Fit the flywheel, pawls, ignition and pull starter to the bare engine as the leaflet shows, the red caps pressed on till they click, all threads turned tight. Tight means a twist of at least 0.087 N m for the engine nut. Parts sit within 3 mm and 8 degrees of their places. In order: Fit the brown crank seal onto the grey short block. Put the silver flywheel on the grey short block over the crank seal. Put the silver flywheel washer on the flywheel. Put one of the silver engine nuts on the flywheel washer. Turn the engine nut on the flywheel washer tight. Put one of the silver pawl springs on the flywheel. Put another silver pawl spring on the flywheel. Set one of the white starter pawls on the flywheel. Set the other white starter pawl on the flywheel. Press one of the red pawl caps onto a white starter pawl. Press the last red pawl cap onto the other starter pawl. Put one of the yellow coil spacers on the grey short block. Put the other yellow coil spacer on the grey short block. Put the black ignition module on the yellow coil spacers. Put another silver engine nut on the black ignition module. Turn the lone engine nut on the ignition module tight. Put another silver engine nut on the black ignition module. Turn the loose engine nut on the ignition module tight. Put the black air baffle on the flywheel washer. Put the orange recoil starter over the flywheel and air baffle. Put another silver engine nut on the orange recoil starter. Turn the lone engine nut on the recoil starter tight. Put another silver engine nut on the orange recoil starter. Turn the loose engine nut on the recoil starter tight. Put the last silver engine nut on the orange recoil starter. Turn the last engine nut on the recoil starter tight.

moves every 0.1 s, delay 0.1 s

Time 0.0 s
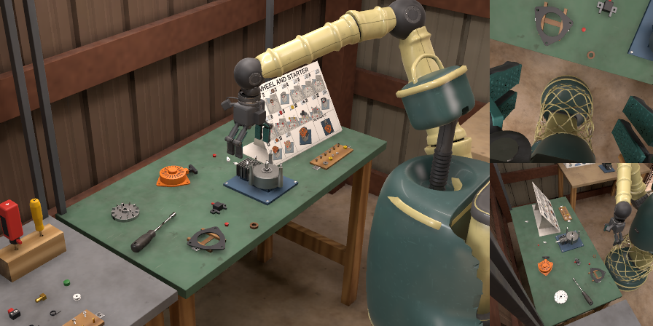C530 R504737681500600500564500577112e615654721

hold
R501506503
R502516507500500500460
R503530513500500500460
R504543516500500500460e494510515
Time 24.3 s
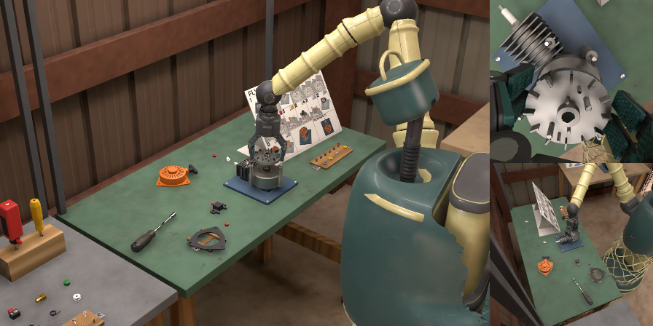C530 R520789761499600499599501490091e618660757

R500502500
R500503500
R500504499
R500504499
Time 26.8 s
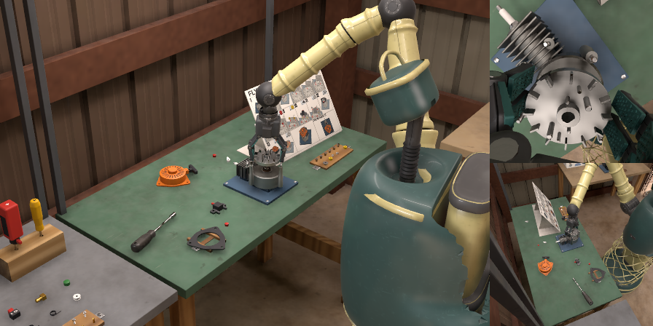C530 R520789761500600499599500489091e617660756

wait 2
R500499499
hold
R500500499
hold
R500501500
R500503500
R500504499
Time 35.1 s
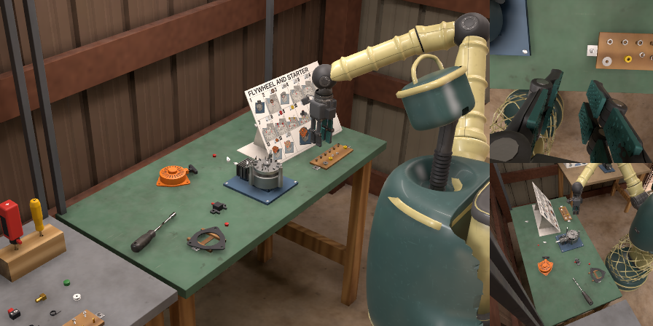C530 R568781779500600499576501565033e678678761

R502510509500465501500e509524517
R501510508501464500500e508523516
R502510508501464500500
R502511508500465501500
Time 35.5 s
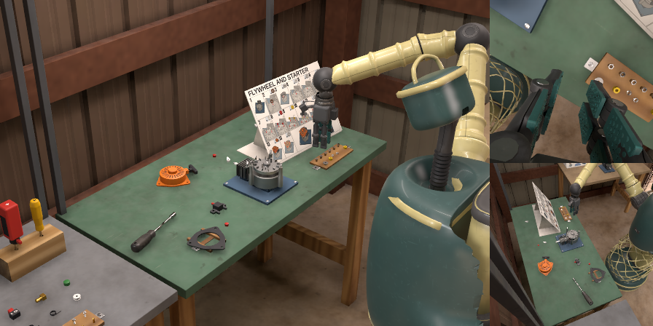C530 R569786783500600499531501595033e682689768

R502511508500465501500
R502512508500464500500e505521512
R501513507500464500500e504522512
R502515507500465500500e503520511
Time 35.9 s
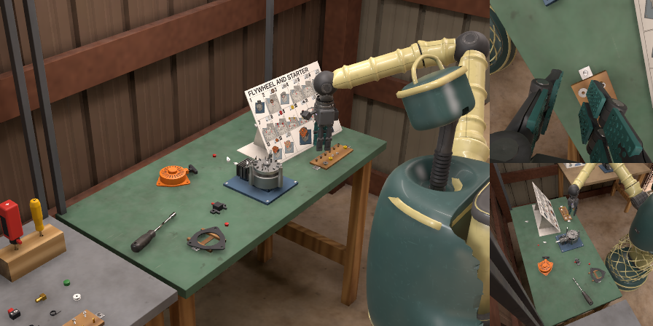C530 R570791787500600499478501597033e685698774

R503516507500466500500e504518510
R503518506500468500500e503517509
R501518504500473501500
R500518501501484501500
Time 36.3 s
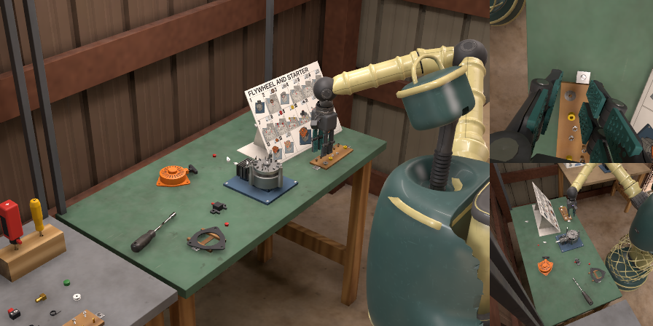C530 R572798790500600499432501573033e686706778

R500516499501494500500
R499509499
R499502499
R501500499
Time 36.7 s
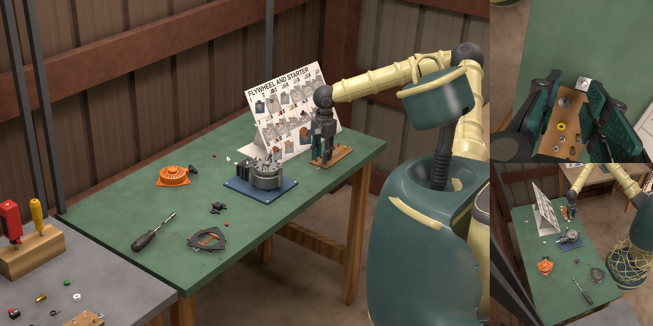C530 R571805791500600500422500562033e685709780

R500500499
R500500500
R501501502
R504503503
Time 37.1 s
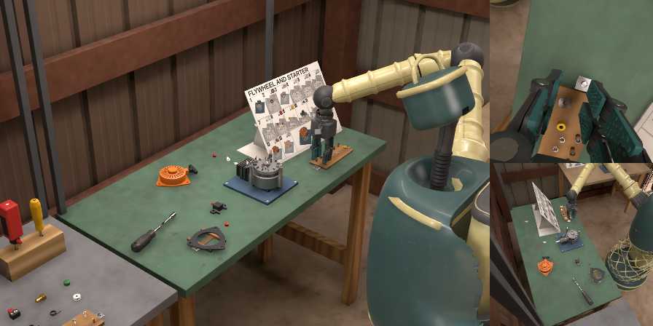C530 R572805791500600500422500562033e685709780

R505505504
R504506503
R502507502
R500508500e500505502
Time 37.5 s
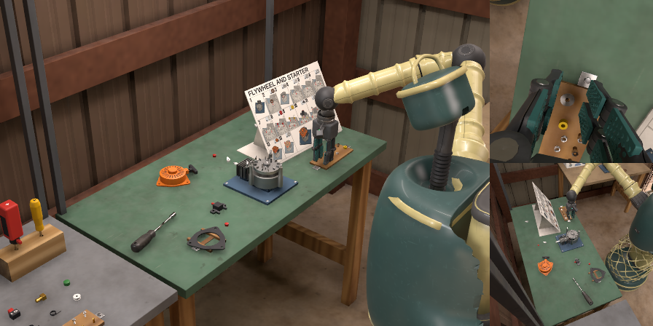C530 R573807793500600500422500562033e686710780

R500509499e499506503
R501510499
R500506500
R500503500
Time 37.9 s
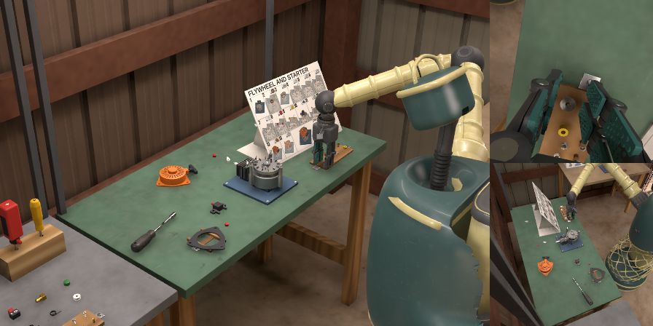C530 R574811793500600500422500562033e686712781

hold
R500500499
R500499499500500500484
R499499499
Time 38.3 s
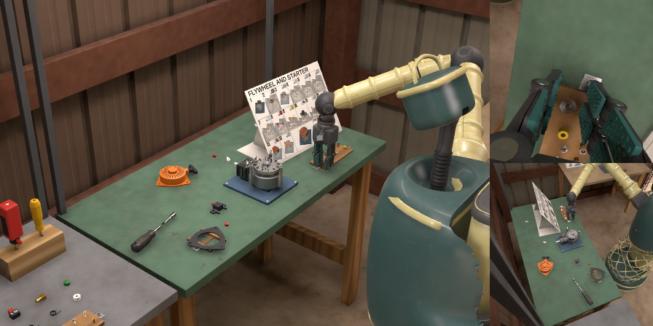C530 R574812793500600500422500562033e686712781

hold
hold
hold
R500500500501500500496
hold
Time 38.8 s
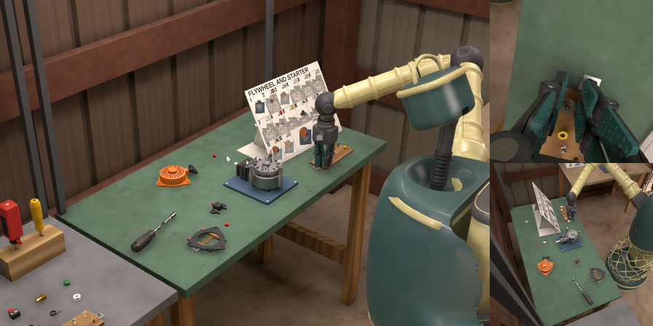C530 R574812793500600500422500562020e686712781

R499499499500500500500
R499497499
R500494500
R500491500
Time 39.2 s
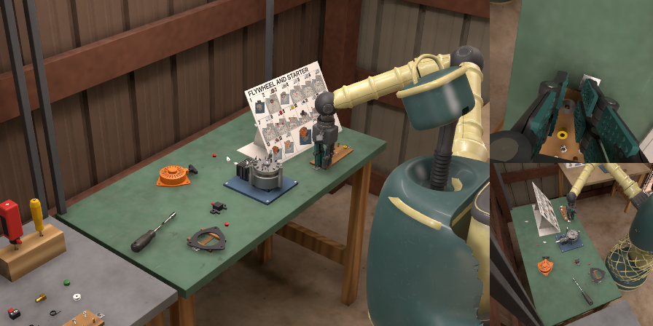C530 R573812793500600500422500562020e686712781

R500490499
R500490499
R500493499
hold
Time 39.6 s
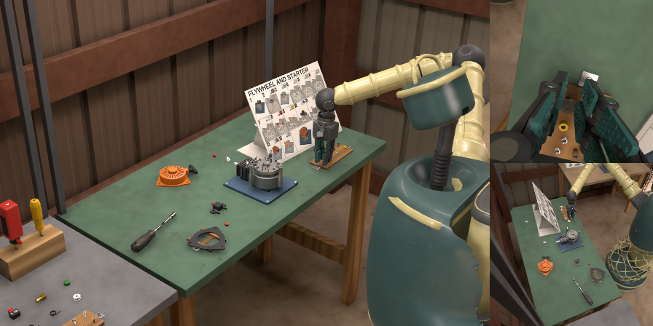C530 R574808793500600500422500562019e687710780

hold
hold
R497489498
R493478495e498493497
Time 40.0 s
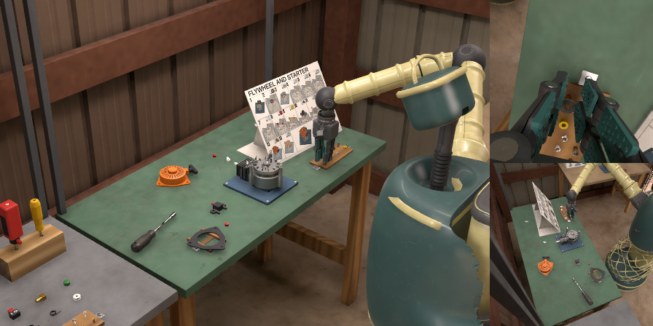C530 R574807793500600500422500562019e687710780

R482469488e488484495
R470466481e475478494
R461467475e465474493
R457471471e459474492
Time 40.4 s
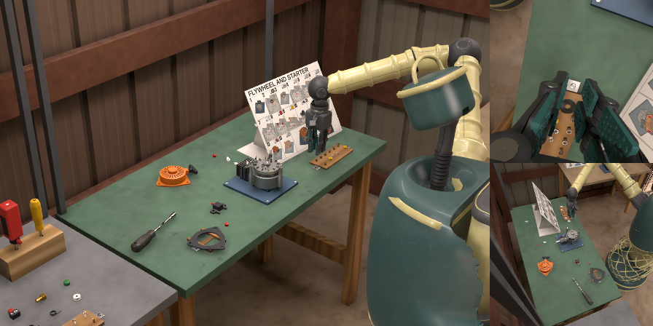C530 R564793786500600500422500562020e681704778

R454475470e456476492
R452478470e454479491
R452482469e453482490
R451485468e452484488
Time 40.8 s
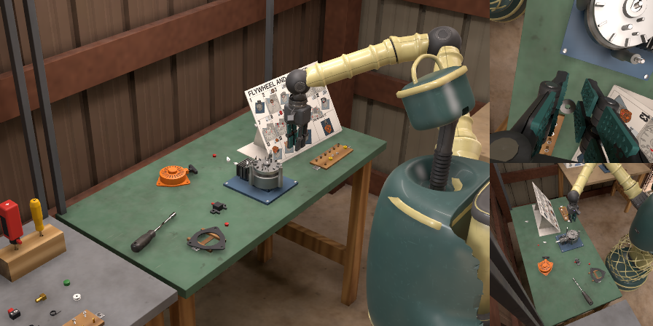C530 R544782773501600500422500562019e662692774

R451489468e451487487
R453495469e452491488
R461504475e460496491
R472512482e469501495
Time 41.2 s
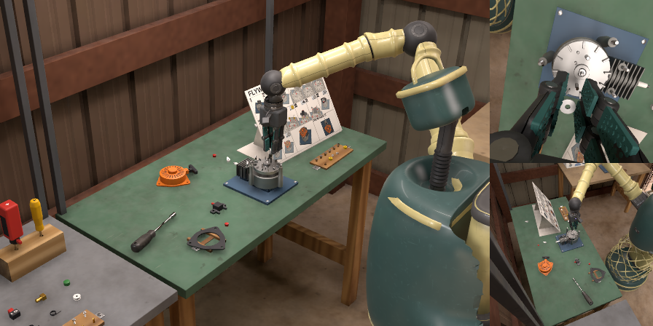C530 R523779759501600500422501562020e640686768

R486516491e483505500
R497517498e493506503
R501511500e499504502
Re500502501
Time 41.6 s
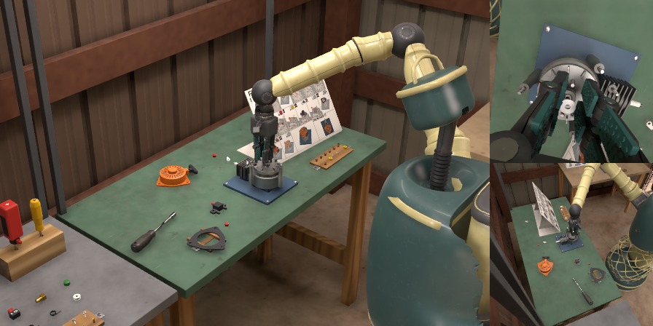C530 R517785755500600500422500562019e630687767

R500500500
hold
hold
R501500501
hold
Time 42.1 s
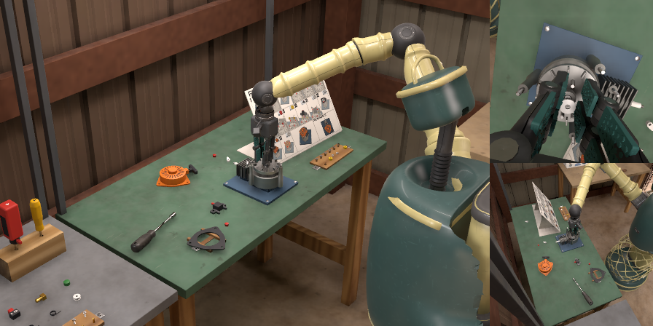C530 R517786755500600500422500562019e630688767

R501500500
hold
hold
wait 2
R499501499501501500500
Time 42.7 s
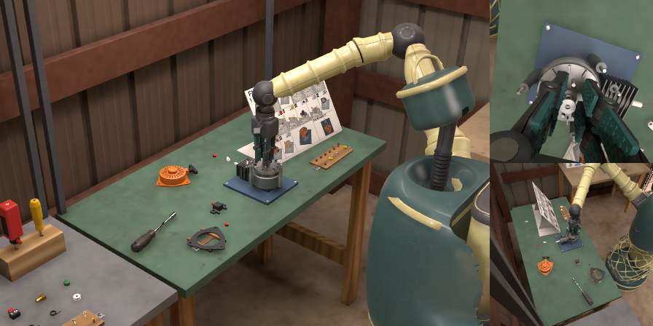C530 R518786756500600500422500562019e631688767

R499502499
R499503499
R500503500
R500503500
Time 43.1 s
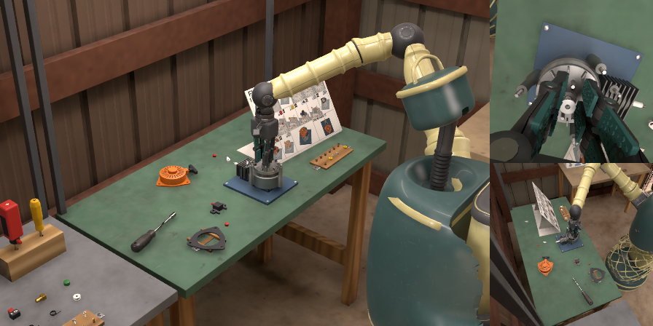C530 R518787756500600501422500563019e630688767

R499502499
R499502499
R500502499
R500502500
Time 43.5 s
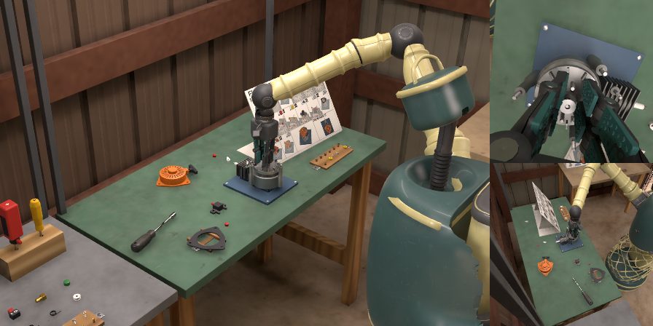C530 R517788755500600501422500563020e629688767

R500502500
hold
hold
hold
hold
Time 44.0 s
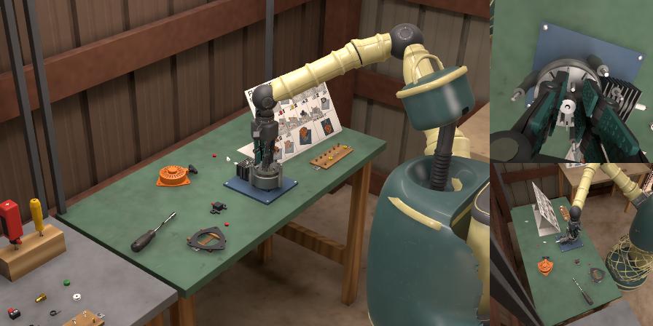C530 R517789755500600501422499563019e629688767

hold
R499499499
hold
R500500499
R499500499
hold
R499500499500500500510
R499500499500500500505
hold
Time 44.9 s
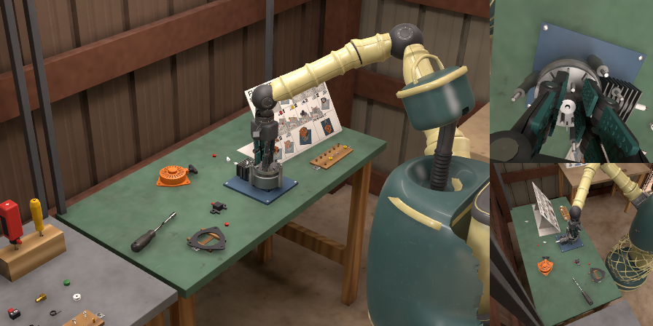C530 R517789755500600501422500563020e629688767

hold
hold
R501500500
R501498500
R501488501500499500500
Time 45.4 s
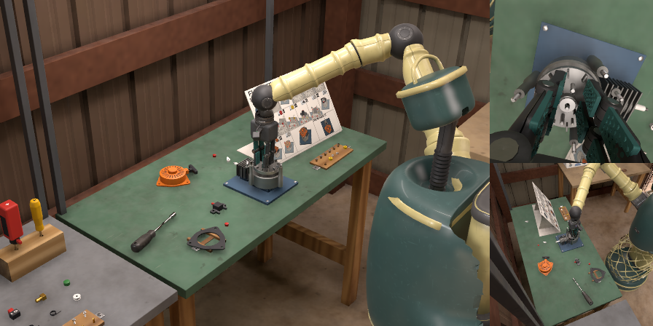C530 R517789755500600501422500563025e629688767

R503479503500498500500
R514475511500496500500e523498504
R528476521500493500493e536502509
R538486530500490500500e544508513
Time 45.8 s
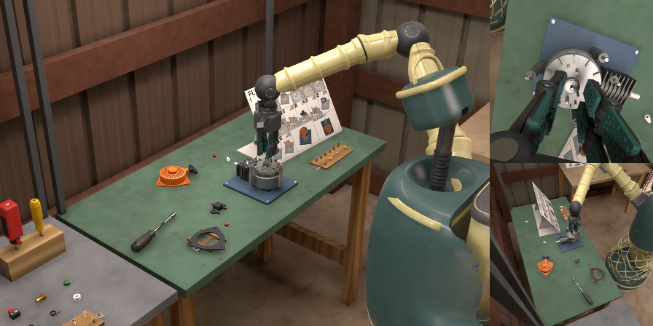C530 R522780759500600501419499559025e634687767

R544498534500488499500e548515516
R545508535499487499500
R545514535500486500500
R545520535500486499500e545525514
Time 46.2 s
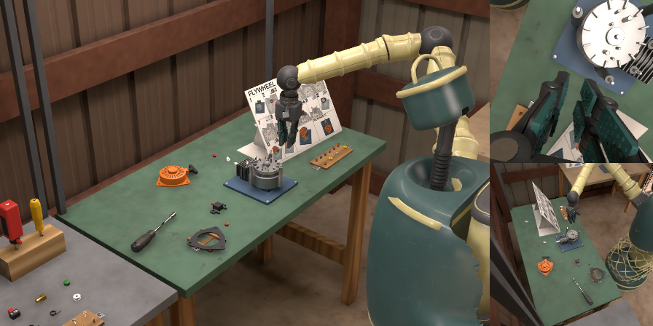C530 R541780774500600500410499543018e655693774

R543523533500486499500e542528513
R541528532500487499500e540529511
R539531529500489500500e536529509
R530534522500491500500e526525508
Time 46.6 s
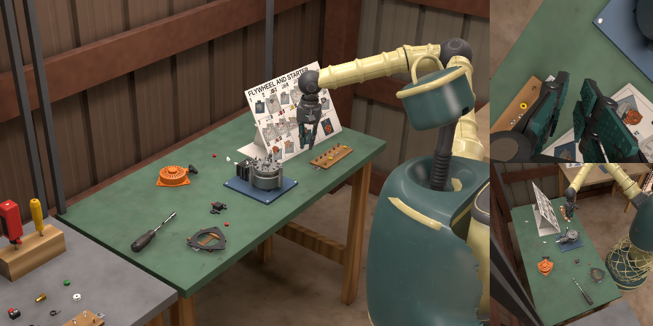C530 R559791789500600500403500524018e675705780

R520534515501493499500e515520507
R509528507
R503520501
R500509499
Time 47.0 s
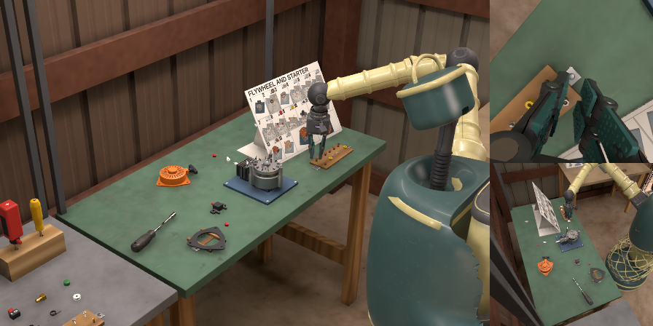C530 R567805795500600500401500516018e682714783

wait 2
R500500499
R499500499
hold
R498500499
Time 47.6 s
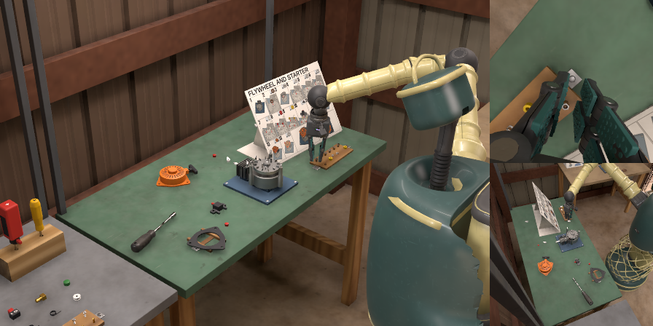C530 R567806795500600501401500516018e682714783

R499500499
hold
hold
R501502501
R501504503
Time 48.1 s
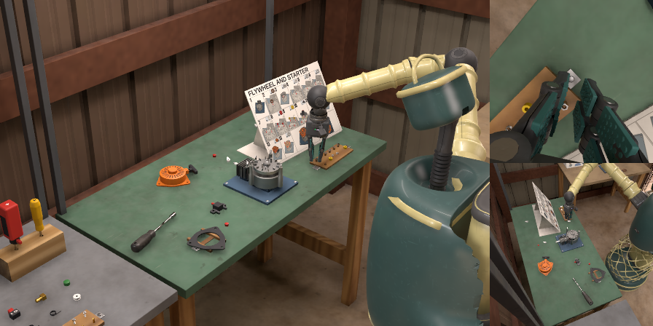C530 R567806795500600501401500516018e681714783

R502505504
R502506504499500501500
R501508502
R500510500
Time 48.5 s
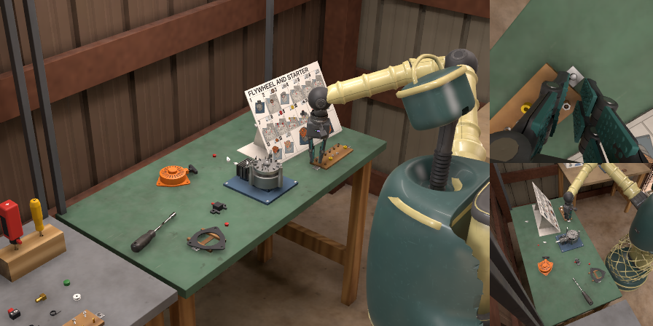C530 R568809797500600500401500517018e682715784

R500507500
R500503500
hold
hold
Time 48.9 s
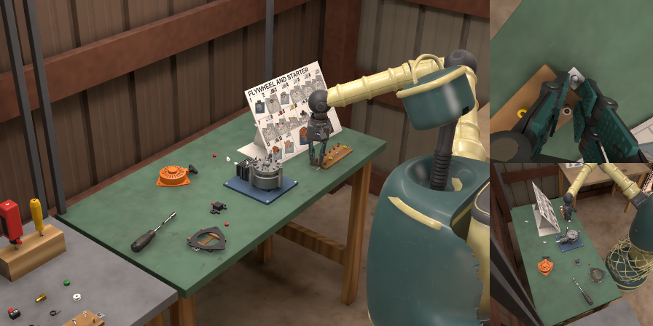C530 R568812797499600500401499516018e682716784

R499500499500500500482
hold
hold
hold
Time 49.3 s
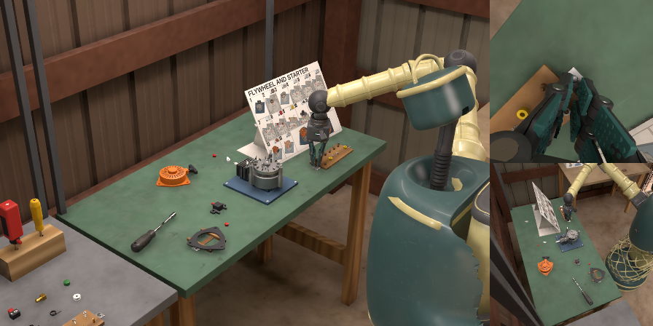C530 R567812797499600500401499516010e681716784

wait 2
R499499499
R499498499
R500497499
R500494499
R500492500
